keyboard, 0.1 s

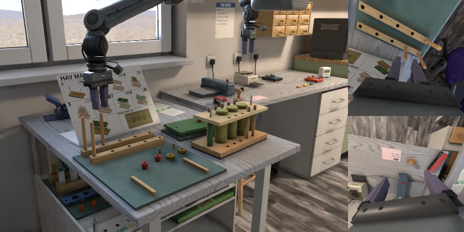R 427 211 1896, 0 100 0, -57 0 -82, 94. L -264 313 1116, 1 100 -1, -58 0 -81, 30. Base. Camera 1253, 0 30 95, 100 0 0

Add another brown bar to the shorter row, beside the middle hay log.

L> f7 w1
